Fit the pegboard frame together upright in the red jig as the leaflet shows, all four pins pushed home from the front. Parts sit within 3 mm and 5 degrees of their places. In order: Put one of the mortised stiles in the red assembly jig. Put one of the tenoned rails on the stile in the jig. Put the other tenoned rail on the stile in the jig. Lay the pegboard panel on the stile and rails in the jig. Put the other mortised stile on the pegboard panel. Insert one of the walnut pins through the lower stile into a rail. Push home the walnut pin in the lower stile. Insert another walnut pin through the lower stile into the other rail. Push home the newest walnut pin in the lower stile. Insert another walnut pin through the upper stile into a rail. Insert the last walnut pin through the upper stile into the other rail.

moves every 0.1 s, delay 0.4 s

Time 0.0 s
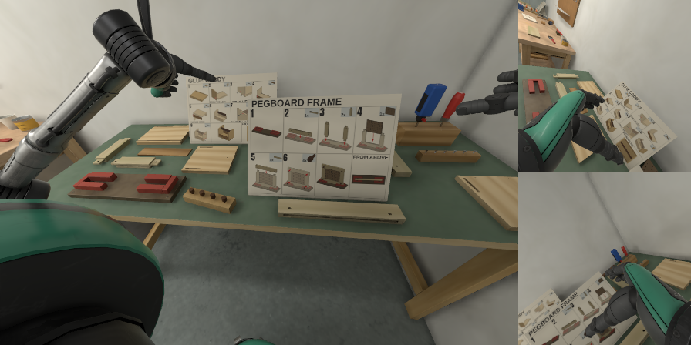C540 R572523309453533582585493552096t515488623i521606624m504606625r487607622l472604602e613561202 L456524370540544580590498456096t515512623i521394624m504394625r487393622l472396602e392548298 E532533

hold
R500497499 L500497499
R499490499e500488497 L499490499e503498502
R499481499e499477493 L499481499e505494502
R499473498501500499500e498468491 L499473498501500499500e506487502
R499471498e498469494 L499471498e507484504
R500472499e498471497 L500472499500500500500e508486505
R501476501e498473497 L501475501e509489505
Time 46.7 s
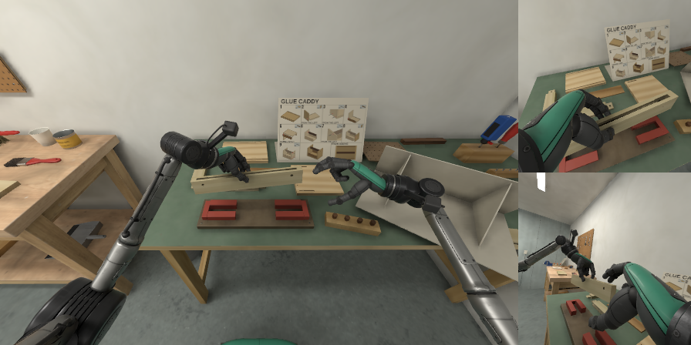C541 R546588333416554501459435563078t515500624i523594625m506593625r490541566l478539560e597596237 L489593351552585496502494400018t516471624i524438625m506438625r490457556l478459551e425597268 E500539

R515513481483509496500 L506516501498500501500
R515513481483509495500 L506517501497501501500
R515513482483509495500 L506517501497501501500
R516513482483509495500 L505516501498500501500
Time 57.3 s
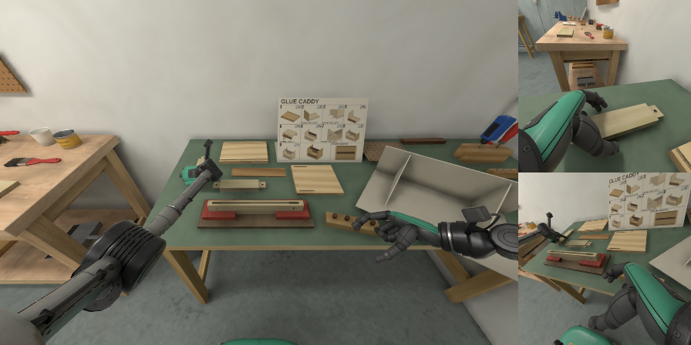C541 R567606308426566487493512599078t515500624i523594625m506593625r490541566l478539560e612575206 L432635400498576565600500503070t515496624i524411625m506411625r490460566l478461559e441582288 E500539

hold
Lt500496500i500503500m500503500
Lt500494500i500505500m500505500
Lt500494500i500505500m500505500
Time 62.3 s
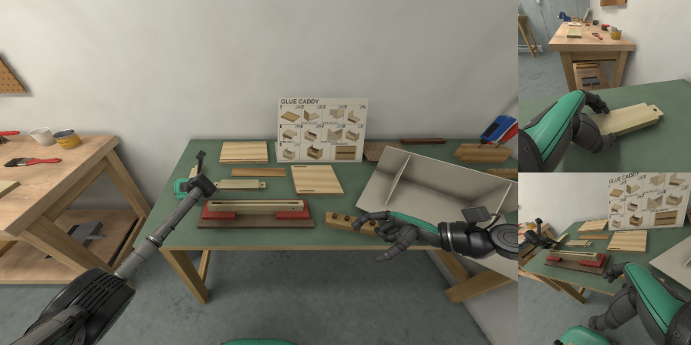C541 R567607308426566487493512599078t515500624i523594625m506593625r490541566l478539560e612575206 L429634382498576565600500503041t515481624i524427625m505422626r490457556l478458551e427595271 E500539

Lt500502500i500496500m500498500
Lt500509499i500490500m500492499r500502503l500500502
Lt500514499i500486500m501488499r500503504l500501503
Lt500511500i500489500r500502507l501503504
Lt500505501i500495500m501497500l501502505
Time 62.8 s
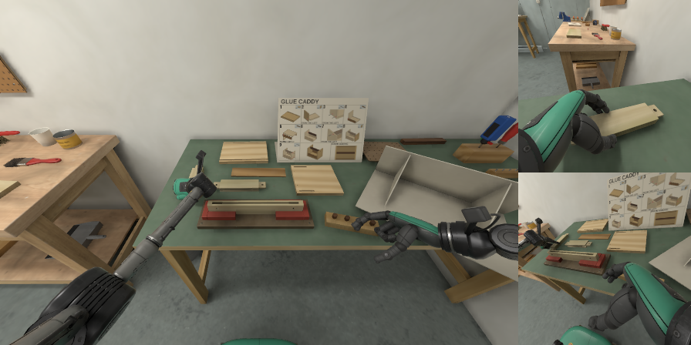C541 R567607308426566487493512599078t515500624i523594625m506593625r490541566l478539560e612575206 L429634382498576565600500503046t515484624i524424625m505420626r490457556l478458551e427595271 E500539

Lm501501500r500500504l500500503
Ll500500503
Lm500501500r500500502
Lm500501500r500500502
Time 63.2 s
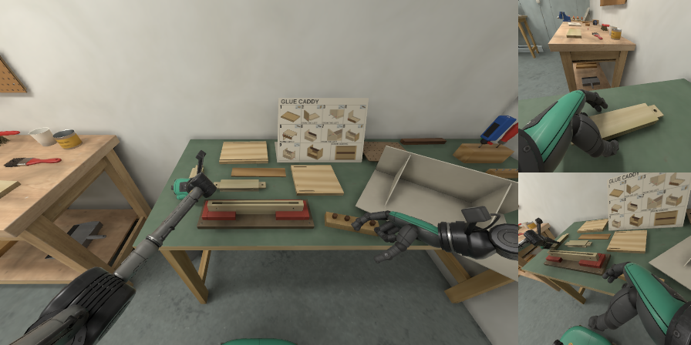C541 R567607308426566487493512599078t515500624i523594625m506593625r490541566l478539560e612575206 L429634382498576565600500503071t515496624i524411625m506408625r490460562l478461555e427595271 E500539

Ll501500501
hold
hold
L500499508496500500500
L499499516493500499500
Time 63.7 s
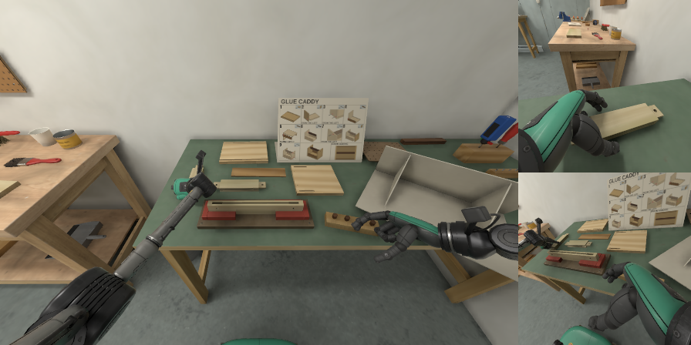C541 R567607308426566487493512599078t515500624i523594625m506593625r490541566l478539560e612575206 L429634382498576565600500503070t515496625i524411625m506411625r490460566l479461559e427595271 E500539

L500500519492500499500
L500504516493499500500
L500505514494499500500
L499505512495500500500
L500503507
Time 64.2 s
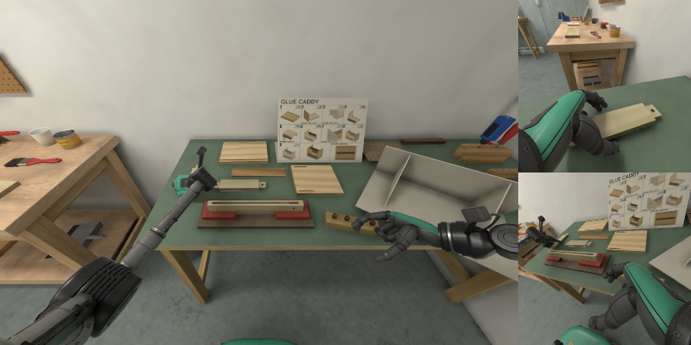C541 R567607308426566487493512599078t515500624i523594625m506593625r490541566l478539560e612575206 L429634387499581559600500503070t515496625i524411625m506411625r490460566l479461559e431591278 E500539

L500502502499500500500
hold
hold
Lt500499499i500504500m499503500
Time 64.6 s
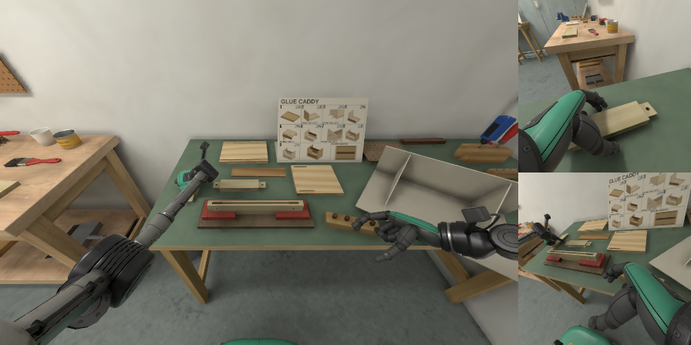C541 R567607308426566487493512599078t515500624i523594625m506593625r490541566l478539560e612575206 L429636391498585553600500503070t515496625i524411625m507411625r490460566l479461559e436586284 E500539

Lt500497499i500506500m499505500
Lt500496500i500506500
Lt500494500i500506500m500505500
Lt500494500i500505500m500505500
Lt500495500i500505500m500505500
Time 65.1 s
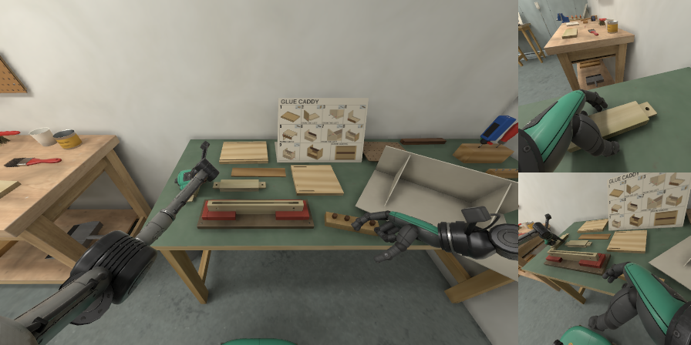C541 R567607308426566487493512599078t515500624i523594625m506593625r490541566l478539560e612575206 L429636391498585553600500503067t515495624i524414625m507411625r490460566l479461559e436586284 E500539

Lt500495500i500505500m499505500
Lt500495500i500500501m499505500
Li500499500
Lt500501500m500505500
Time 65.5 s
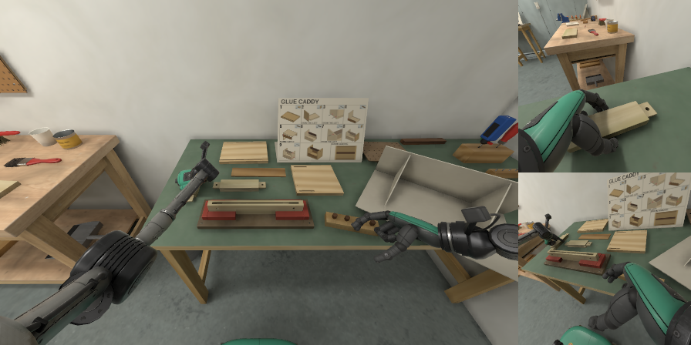C541 R567607308426566487493512599078t515500624i523594625m506593625r490541566l478539560e612575206 L429636391498585553600500503055t515488624i524421625m507416625r490460566l479461559e436586284 E500539

hold
Lm500504500
Lm499504500
Lm499504500
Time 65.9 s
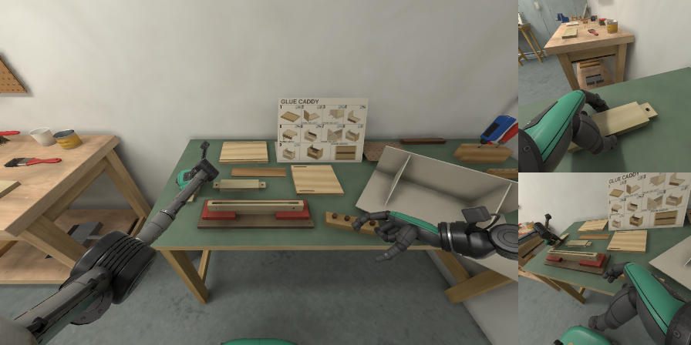C541 R567607308426566487493512599078t515500624i523594625m506593625r490541566l478539560e612575206 L429636391498585553600500503050t515485624i524421625m507419625r490460566l479461559e436586284 E500539

Lm499501500
Lt500494500i500503500m500502500r500500499
Lt501489499i499505499m500504499r500500497l500500498
Lt501485498i499507499m500506499
Lm499507499r500500497l501500497
Lt501486498i500508500m499508499r500500497
Ll501499498
Lr500500497l500500498
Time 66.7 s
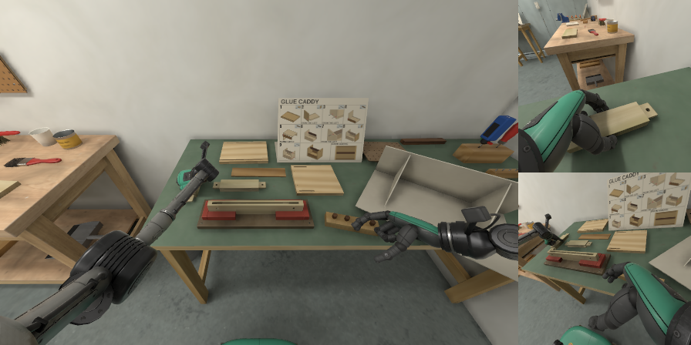C541 R567607308426566487493512599078t515500624i523594625m506593625r490541566l478539560e612575206 L429636391498585553600500503046t515484624i524422625m507422625r490460564l479461558e436586284 E500539

Li499507499l500500498
L500499500
L500487499r500499497l500499498
L499473499
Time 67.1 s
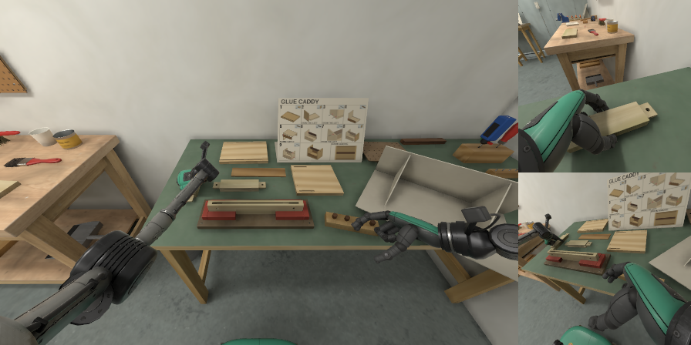C541 R567607308426566487493512599078t515500624i523594625m506593625r490541566l478539560e612575206 L429636391498585553600500503045t515483624i524423626m507423625r490460560l479461555e436586284 E500539

L496462500499503500500e485498499
L492460499497506500500r500499498l500499499e480496499
L487463498494512501500
L483467497492516501500
L483472496492518502500t500486498r500498499l500499499
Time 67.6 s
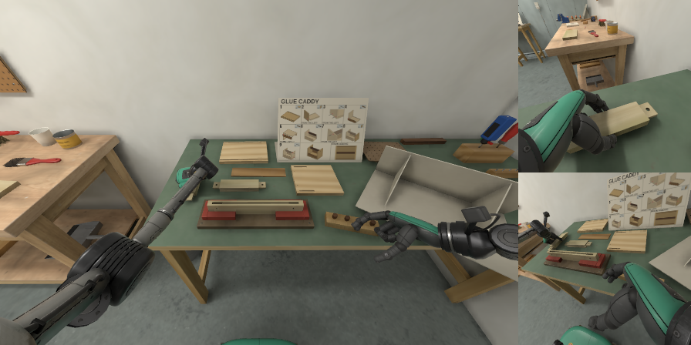C541 R567607308426566487493512599078t515500624i523594625m506593625r490541566l478539560e612575206 L429630391498585553600500503045t515483624i523423626m506424625r490459558l479460552e433586283 E500539

L486475496493518502500
L489479496493518503500
L490480496493519503500
L492481495494519503500
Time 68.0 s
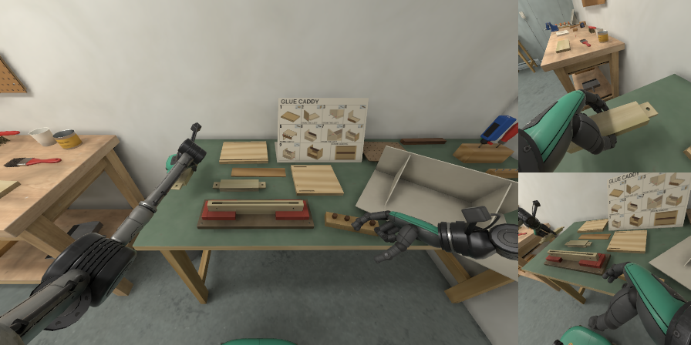C541 R567607308426566487493512599078t515500624i523594625m506593625r490541566l478539560e612575206 L424615390506589545599501485045t515483624i523423626m506424625r490458556l478459551e423584282 E500539

L492481494495519504500
L494483494495519504500
L494484494496519504500
L495484494497518504500
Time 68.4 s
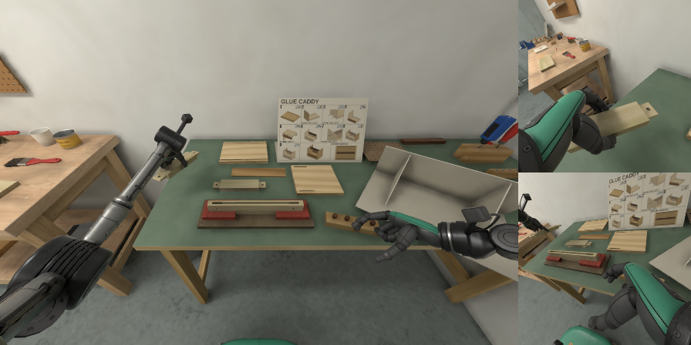C541 R567607308426566487493512599078t515500624i523594625m506593625r490541566l478539560e612575206 L420607388513593533592502460045t514483624i523423626m506424625r490457555l478458551e415582280 E500539

L496484493497519505500
L497485493497519506500e482491494
L498486493498519506500
L499486492499518506500
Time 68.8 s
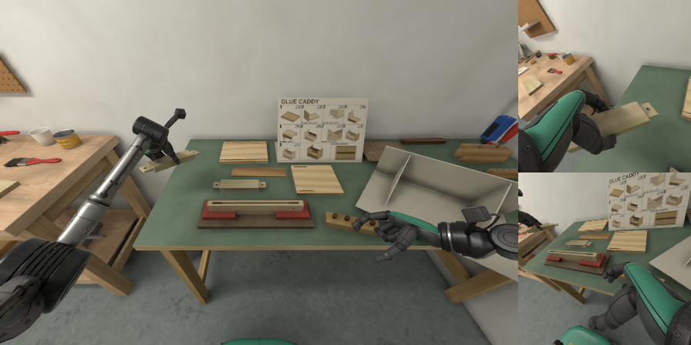C541 R567607308426566487493512599078t515500624i523594625m506593625r490541566l478539560e612575206 L417600385515596524578504437045t514483624i523423626m506424625r490457555l478458551e408580278 E500539

L499486492499519506500
L500487492499519506500
L500488492500518506500
L501489492500518507500
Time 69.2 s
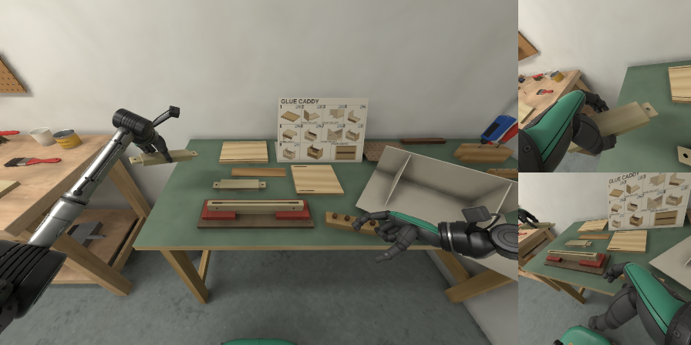C541 R567606308426566487493512599078t515500624i523594625m506593625r490541566l478539560e612575206 L416594382512598517558507419045t514483624i523423626m506424625r490457555l478458551e401577275 E500539

L502490492501518507500
L503490491501518507500
L504491491502518507500
L505491491502518508500
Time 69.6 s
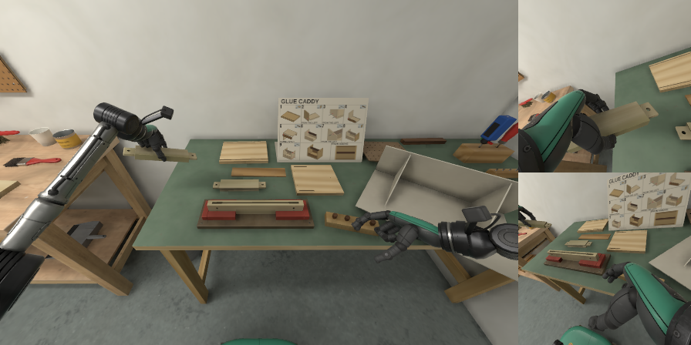C541 R567606308426566487493512599078t515500624i523594625m506593625r490541566l478539560e612575206 L416589379507599514534511407045t514483624i523423626m506424625r490457555l478458551e396574272 E500539

L505492491502518508500
L506493491503518508500
L506494491504518508500
L508494491504518508500
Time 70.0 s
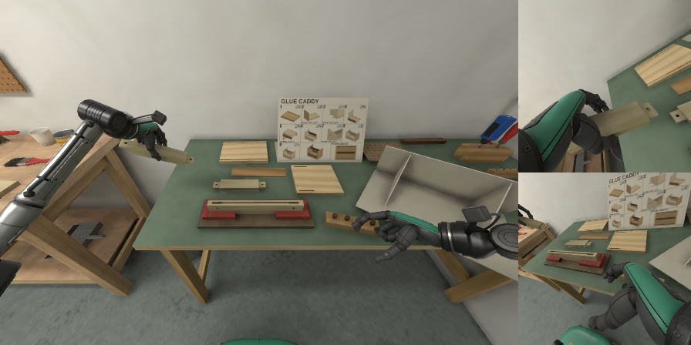C541 R567606308426566487493512599078t515500624i523594625m506593625r490541566l478539560e612575206 L417586375499599515508515401045t514483624i523423626m506424625r490457555l478458551e392572269 E500539

L509494490504517508500
L509495490504517509500
L510496490505517509500
L511497490505517508500
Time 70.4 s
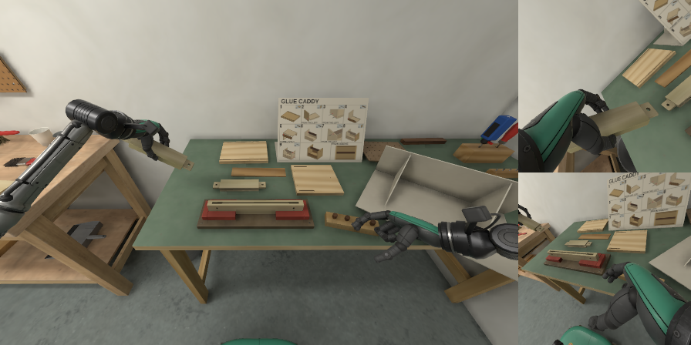C541 R567606308426566487493512599078t515500624i523594625m506593625r490541566l478539560e612575206 L419583372492597521480519404045t514483624i523423626m506424625r490457555l478458551e388570265 E500539

L512498490506517508500
L513498490506517508500
L515499490506516509500
L515500490507516509500
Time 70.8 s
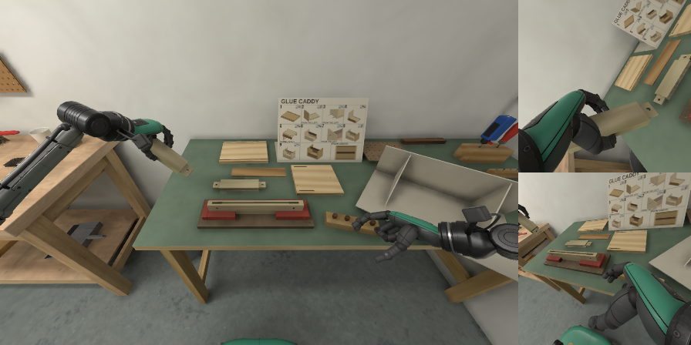C541 R567606308426566487493512599078t515500624i523594625m506593625r490541566l478539560e612575206 L423581368486594530455521413045t514483624i523423626m506424625r490457555l478458551e385569261 E500539

L516501489507516509500
L517501489508516508500
L518502488508516508500
L519502488508516508500
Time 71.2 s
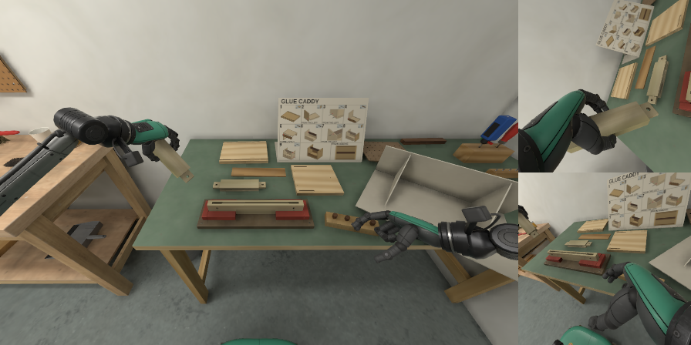C541 R567606308426566487493512599078t515500624i523594625m506593625r490541566l478539560e612575206 L428580365483589542434521428045t514483624i523423626m506424625r490457555l478458551e382567257 E500539

L520503488508516509500
L521505488509515509500
L523506487509515508500
L524507486509515508500
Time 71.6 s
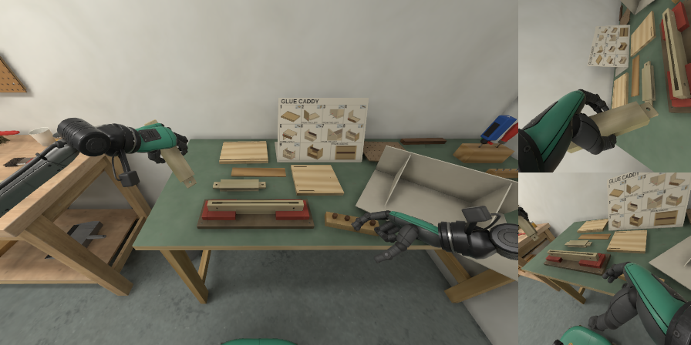C541 R567606308426566487493512599078t515500624i523594625m506593625r490541566l478539560e612575206 L435581361483582555417519447045t514483624i523423626m506424625r490457555l478458551e380566253 E500539

L525508486510515508500
L528511486511515508500
L531515485511515507500
L534518485510515507500
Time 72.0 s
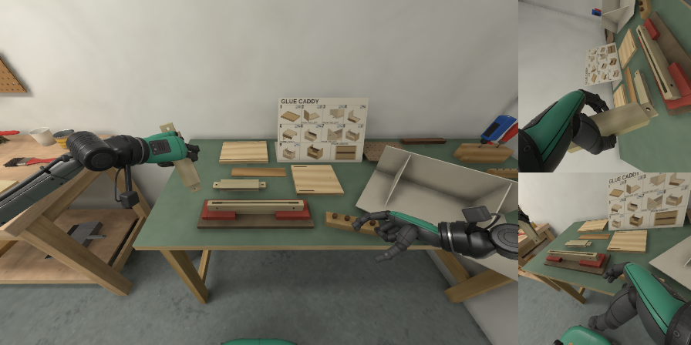C541 R567606308426566487493512599078t515500624i523594625m506593625r490541566l478539560e612575206 L444583356487572568406513468045t514483624i523423626m506424625r490457555l478458551e379565251 E500539

L533519485510514507500
L522512490507509505500
hold
hold
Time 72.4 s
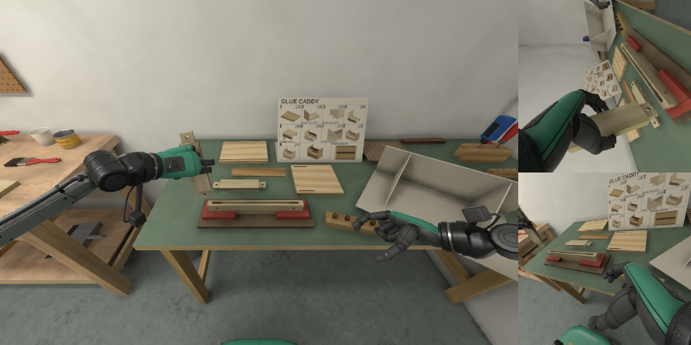C541 R567606308426566487493512599078t515500624i523594625m506593625r490541566l478539560e612575206 L456587351495559580401505490045t514483624i523423626m506424625r490457555l478458551e380568249 E500539

L499500500
hold
hold
L498504502503500500500t501487498
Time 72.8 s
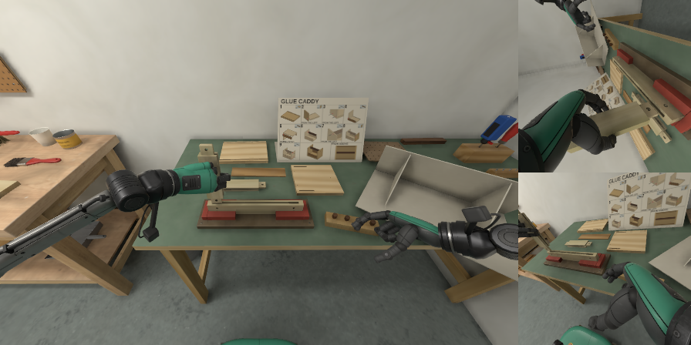C541 R567606308426566487493512599078t515500624i523594625m506593625r490541566l478539560e612575206 L464591348500553585400499501045t515483624i523423626m506424625r490457555l478458551e381570249 E500539

L496508504505500500500t501488499i500506499m500506499
L497508503504500500500t501489499
Li500505499m500505499
L500500500
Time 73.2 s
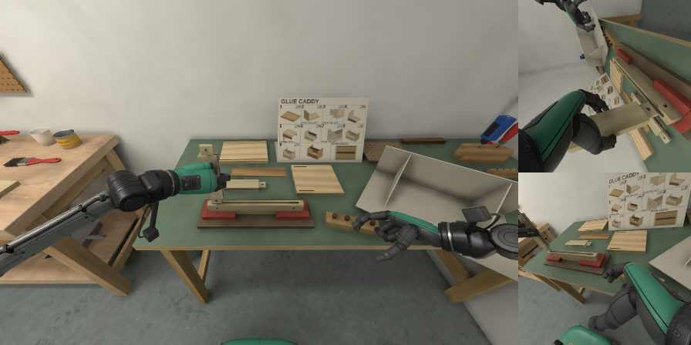C541 R567606308426566487493512599078t515500624i523594625m506593625r490541566l478539560e612575206 L464592348500552586400499501045t515484624i523423626m506424625r490457555l478458551e381570249 E500539

Lt500489499
hold
L500500501
L499502502
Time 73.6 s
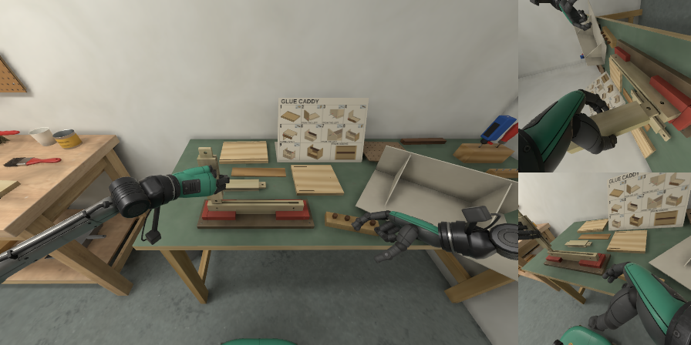C541 R567606308426566487493512599078t515500624i523594625m506593625r490541566l478539560e612575206 L463594349500549587400499501045t515484624i524423625m507424625r490457555l478458551e381571248 E500539

L499503502
L500504501
L501505500
L500506499
L500504499t500490499
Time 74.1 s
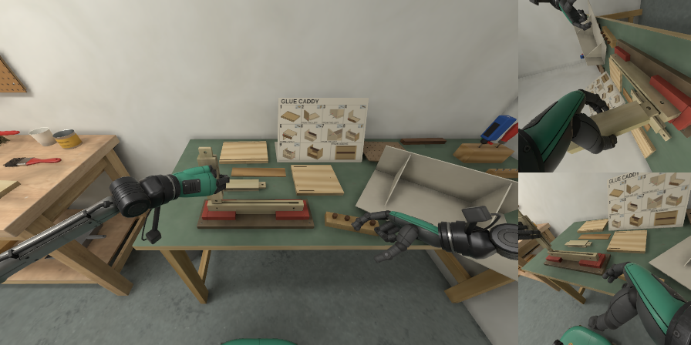C541 R567606308426566487493512599078t515500624i523594625m506593625r490541566l478539560e612575206 L463595350500549587400499501045t515484625i524423625m507424625r490457555l478458551e381571248 E500539

hold
hold
hold
L500503500
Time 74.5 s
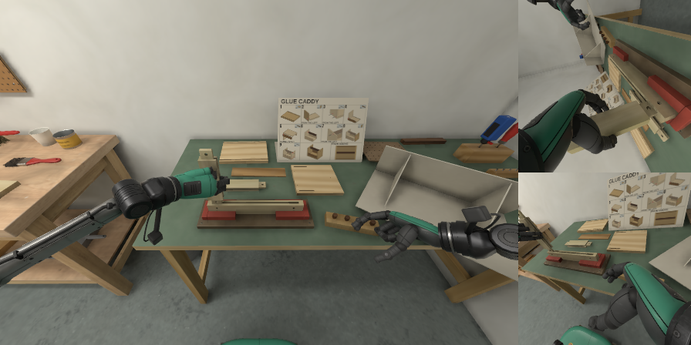C541 R567606308426566487493512599078t515500624i523594625m506593625r490541566l478539560e612575206 L463597350500549587400499501045t515484625i524423625m507424625r490457555l478458551e381572248 E500539

L500506500
L500509499501500499500
L500509499502500499500
L499510498502500500500
L499509498502501500500
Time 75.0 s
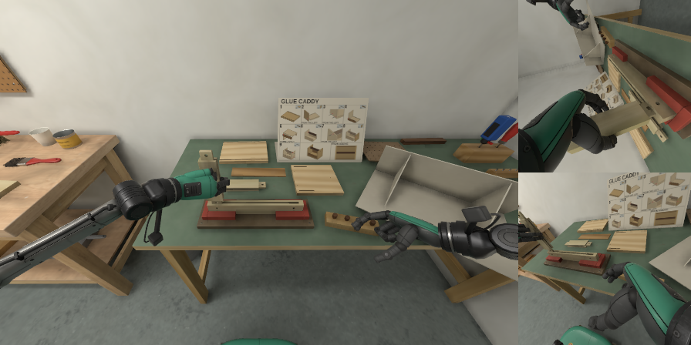C541 R567606308426566487493512599078t515500624i523594625m506593625r490541566l478539560e612575206 L463598350500549587400499501045t515484625i524423625m507424625r490457555l478458551e382572248 E500539

L500506498
L500502499501500500500
hold
hold
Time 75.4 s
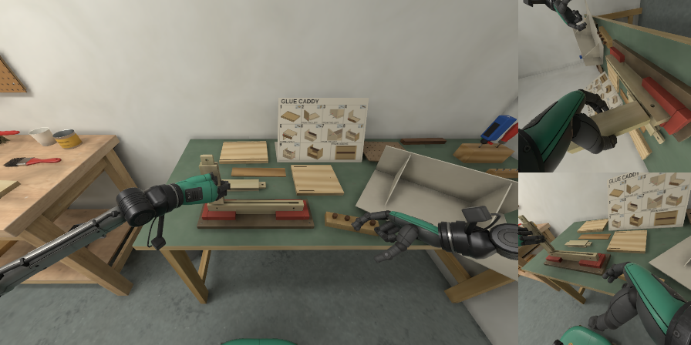C541 R567606308426566487493512599078t515500624i523594625m506593625r490541566l478539560e612575206 L463602349501547588400500501045t515484625i524423625m507424625r490457555l478458551e382573246 E500539

Lt501492499i500503500m500503499
Lt500497500i500501500m500501500
Lt500501500i500499500m500499500
Lt500501500i500499500m500499500
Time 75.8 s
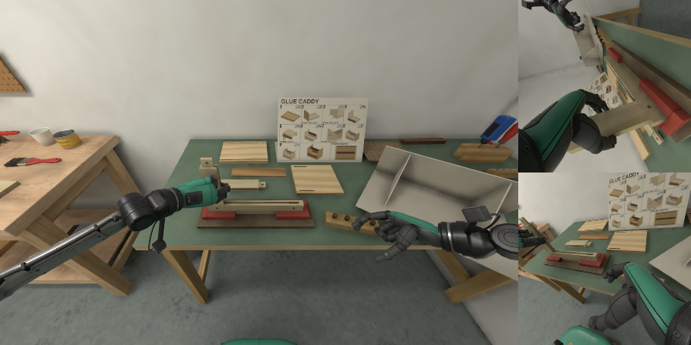C541 R567606308426566487493512599078t515500624i523594625m506593625r490541566l478539560e612575206 L463603349501546589400500501046t514484625i524423625m507424625r490457555l478458551e382574246 E500539

Lt500502500i500498500m500498500
Lt500502500i500498500m500497500
Lt501505500i500495500m500494500r500501501l500501501
Lt501509500i500491500m500491500r500501502
Lt501507500m500492500r500502506l501502505
Lr500501504l501501504
Lr500502507l501501506
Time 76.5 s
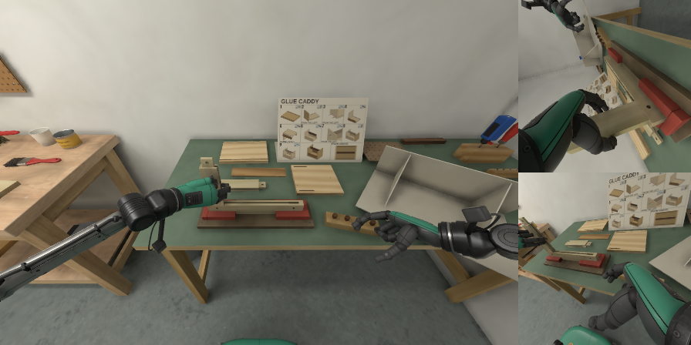C541 R567606308426566487493512599078t515500624i523594625m506593625r490541566l478539560e612575206 L463603349501546589400500501053t514488625i524420625m507419625r490457556l478458551e382574246 E500539

hold
Lr500501504l500501504
Ll500500502
Ll500500501
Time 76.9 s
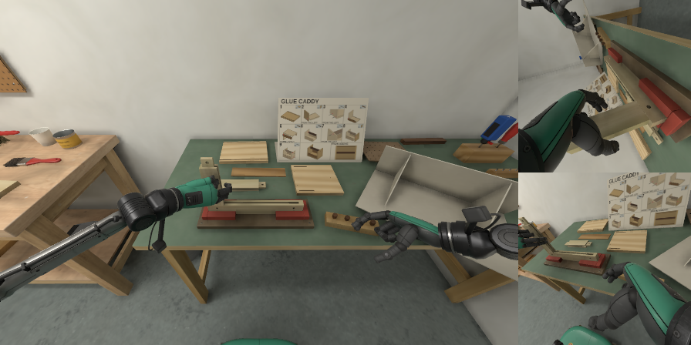C541 R567606308426566487493512599078t515500624i523594625m506593625r490541566l478539560e612575206 L463603349501546589400500501067t515495625i524412625m507412625r490459562l479460556e382574246 E500539

L500499498
L500496487
L499493475499499499500
L496493473494496496500
L493495479490493492500
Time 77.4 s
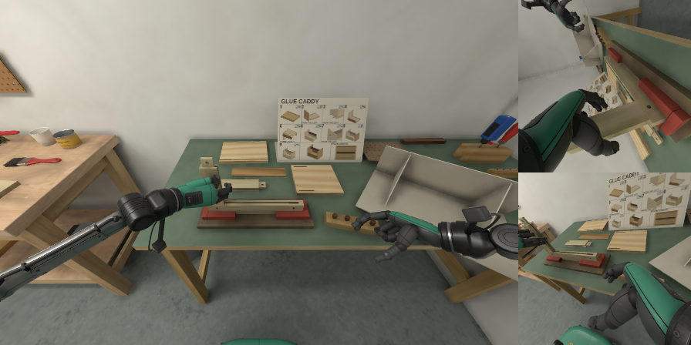C541 R567606308426566487493512599078t515500624i523594625m506593625r490541566l478539560e612575206 L463603349501546589400500501068t515495625i524412625m507412625r490460565l479461560e382574246 E500539

L492498487487491490500
L492500491487491489500
L492500493487491489500
L491500493487490489500
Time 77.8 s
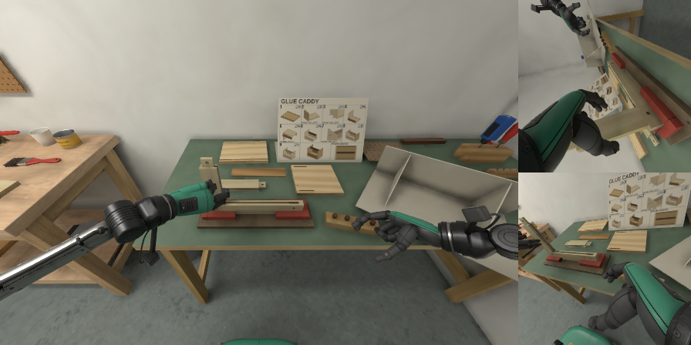C541 R567606308426566487493512599078t515500624i523594625m506593625r490541566l478539560e612575206 L461600339500552585400506496068t515495625i524412625m507412625r490460565l479461560e379571239 E500539

L490500492486490490500
L491500492486491489500
L490500493487491489500
L490500493487491489500e499497491
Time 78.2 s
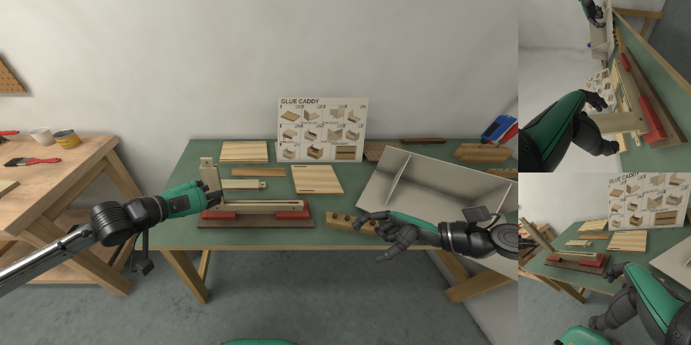C541 R567606308426566487493512599078t515500624i523594625m506593625r490541566l478539560e612575206 L458601335499567574404519481068t515495625i524412625m507412625r490460565l479461560e378569235 E500539

L490500493487491490500e499497491
L491500493487491489500e498496492
L490501493487490489500e497493493
L490501493487490489500e498495492
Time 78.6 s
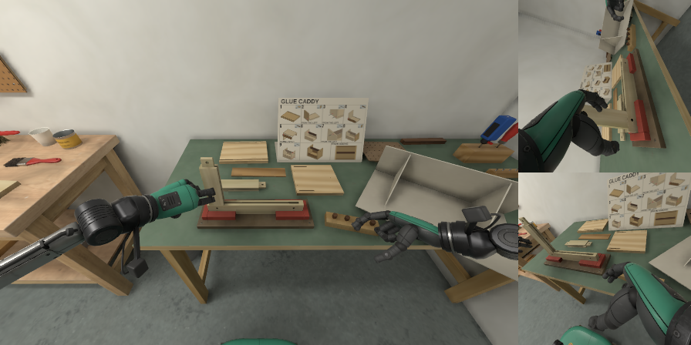C541 R567606308426566487493512599078t515500624i523594625m506593625r490541566l478539560e612575206 L454602332501580560411528464068t515495625i524412625m507412625r490460565l479461560e376567232 E500539

L490500493487491489500e499497491
L490501493487491489500
L489501493487491489500
L489501493487491489500
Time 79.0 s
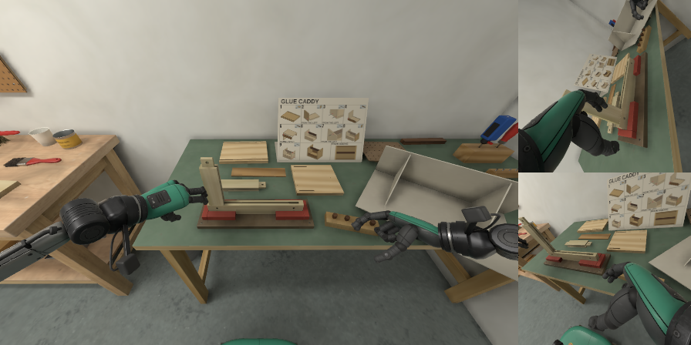C541 R567606308426566487493512599078t515500624i523594625m506593625r490541566l478539560e612575206 L450602328508589545422533447068t515495625i524412625m507412625r490460565l479461560e375564229 E500539

L490501492487491489500
L490502492487491489500
L490502492487491489500
L489502493487491489500
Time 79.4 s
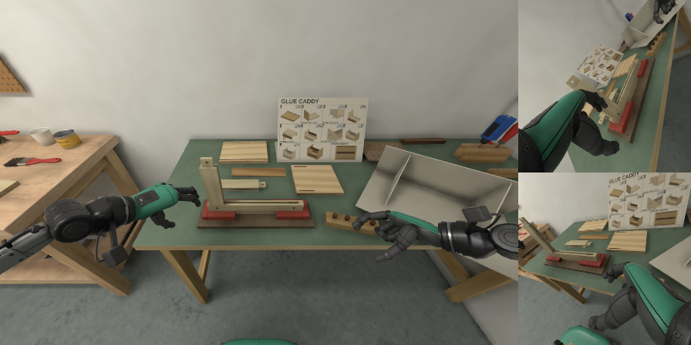C541 R567606308426566487493512599078t515500624i523594625m506593625r490541566l478539560e612575206 L446603325518594530435534432068t515495625i524412625m507412625r490460565l479461560e376565224 E500539

L489501493487491488500
L489502492487491488500
L489502492487491489500
L489502492487491489500
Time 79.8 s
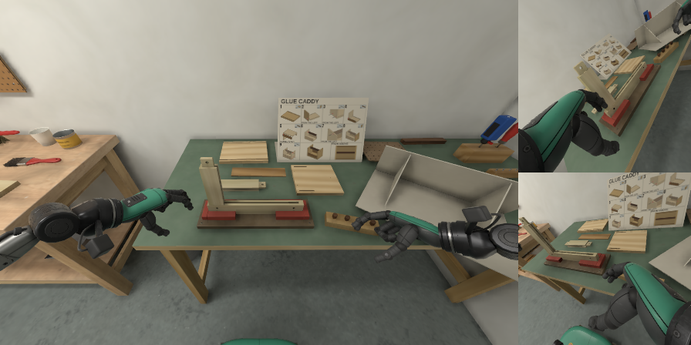C541 R567606308426566487493512599078t515500624i523594625m506593625r490541566l478539560e612575206 L443604321530594516450529419068t515495625i524412625m507412625r490460565l479461560e377567219 E500539

L489502492487491488500
L489503492487491488500
L489503492487492489500
L489503491487492489500
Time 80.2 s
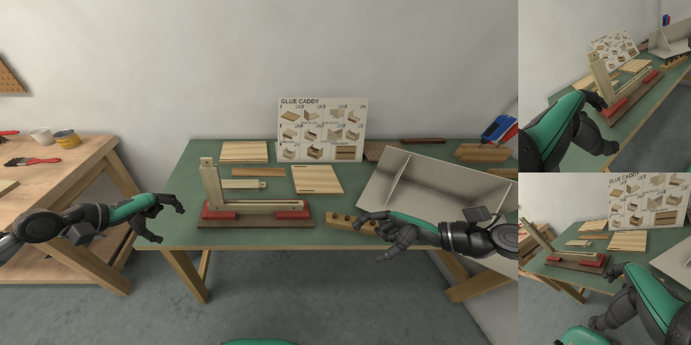C541 R567606308426566487493512599078t515500624i523594625m506593625r490541566l478539560e612575206 L439604317544590504465521409068t515495625i524412625m507412625r490460565l479461560e380570215 E500539

L489503491487491488500
L489503491487491488500
L489503491487491488500
L489503491488492489500
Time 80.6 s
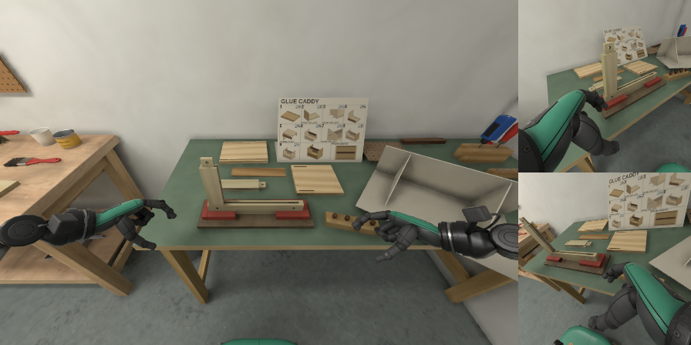C541 R567606308426566487493512599078t515500624i523594625m506593625r490541566l478539560e612575206 L435605313559581494479508403068t515495625i524412625m507412625r490460565l479461560e382571211 E500539

L493502494492495493500
hold
hold
hold
